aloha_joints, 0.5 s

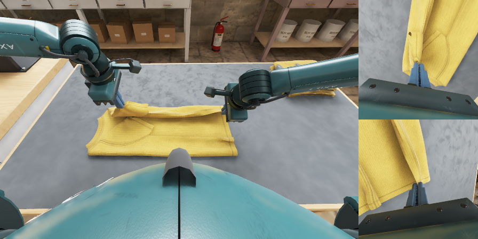R joints 107 44 -122 124 -120 63 0, 453 -165 887, 45 0 -89, 89 0 45, 2. L joints 117 47 -119 118 -88 70 -21, 432 191 946, 18 0 -98, -98 -1 -18, 2. Torso joints 360. Base. Head 0 52. Camera 105 0 1281, 62 0 -79, 0 -100 0
[2.039, 0.823, -2.076, 2.063, -1.531, 1.225, -0.375, 0.02, 1.860, 0.760, -2.128, 2.164, -2.103, 1.104, 0.000, 0.02, 0.360, 0.000, 0.000, 0.000, 0.000, 0.906]

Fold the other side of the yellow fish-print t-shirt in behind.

[1.999, 0.868, -2.132, 2.227, -1.728, 1.169, -0.204, 0.05, 1.809, 0.775, -2.154, 2.244, -2.316, 1.141, 0.141, 0.03, 0.361, 0.000, 0.000, 0.000, 0.000, 0.905]
